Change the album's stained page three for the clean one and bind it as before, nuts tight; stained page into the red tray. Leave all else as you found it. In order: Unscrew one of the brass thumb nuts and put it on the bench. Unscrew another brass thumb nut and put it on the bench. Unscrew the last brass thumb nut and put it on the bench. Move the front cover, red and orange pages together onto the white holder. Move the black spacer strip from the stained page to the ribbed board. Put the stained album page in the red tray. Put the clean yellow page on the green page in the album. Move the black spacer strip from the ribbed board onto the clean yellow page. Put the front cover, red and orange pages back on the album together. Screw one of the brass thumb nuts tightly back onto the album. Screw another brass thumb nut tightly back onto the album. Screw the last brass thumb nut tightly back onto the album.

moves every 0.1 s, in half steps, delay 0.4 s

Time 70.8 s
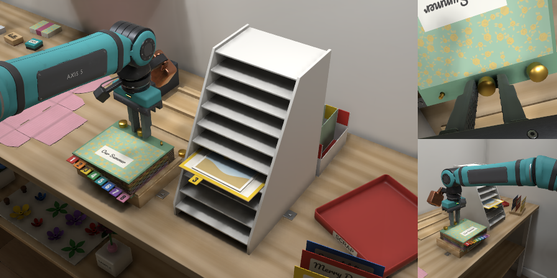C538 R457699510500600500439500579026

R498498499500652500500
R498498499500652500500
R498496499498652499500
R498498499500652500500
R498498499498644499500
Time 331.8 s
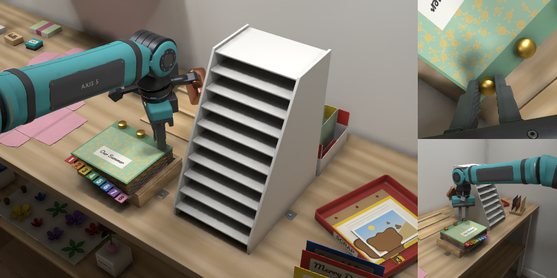C538 R469700501500600500469500595022

R498496499500348500500
R498496499500348500500
R498498499500348500500
R498498499502348501500
R499498497502348501500
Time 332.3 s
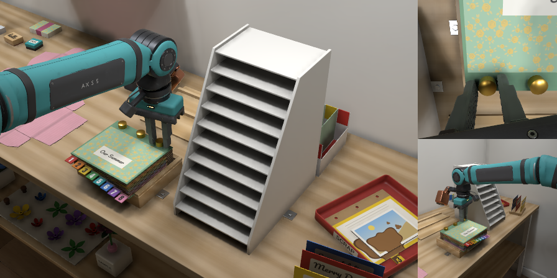C538 R469700501500600500405500531026

R499496497500348500500
R498498499500348500500
R498498499500348500500
R498498499500348500500
R498498499500356500500
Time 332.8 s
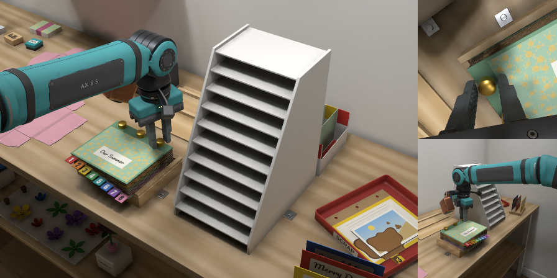C538 R469700501500600501433501426026

R496496498498394499500
R498498499498440499500
hold
R498498499
hold
